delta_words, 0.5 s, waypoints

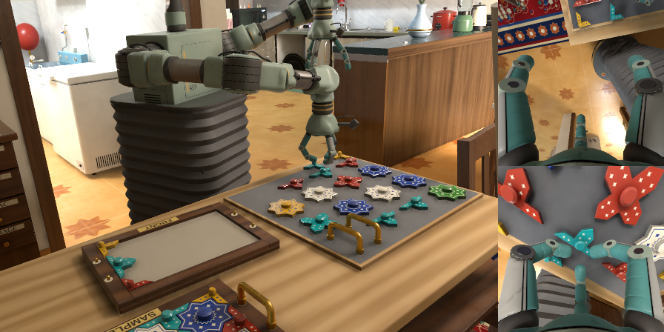R 194 453 1244, 0 100 0, -66 0 -75, 30, tips 0 -23 133, 20 12 132, -20 11 133. L 229 208 1470, 0 100 0, -53 0 -85, 142, tips 0 82 147, 71 -41 147, -71 -41 147. Base. Camera 507, -2 34 94, 100 6 0

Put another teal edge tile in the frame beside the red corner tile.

R right 1 down 24t500500500i500500500m500500500
